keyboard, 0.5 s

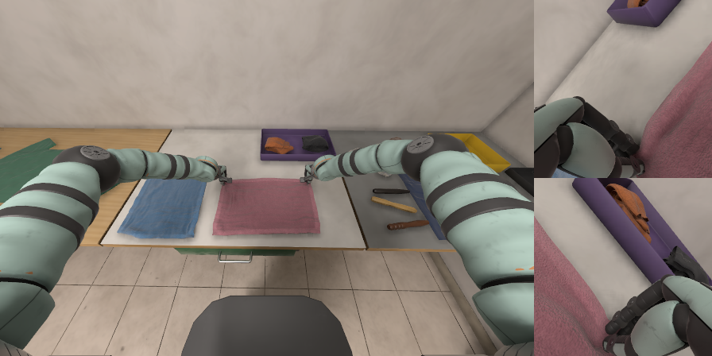R 180 601 512, 0 100 0, -9 0 100, 2, tips 12 30 105, 18 43 105, 3 46 105. L -190 601 507, 0 100 0, -5 0 -100, 3, tips 13 -29 105, 18 -44 106, 3 -45 106. Base. Head 0 45. Camera 1436, 0 75 66, 100 0 0

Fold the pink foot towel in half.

R> s2 x2 thumb 2 16 -6 index -1 -8 -3 middle 0 -6 -2 L> s2 x3 thumb 4 -30 -18 index -3 19 -11 middle 1 10 -7
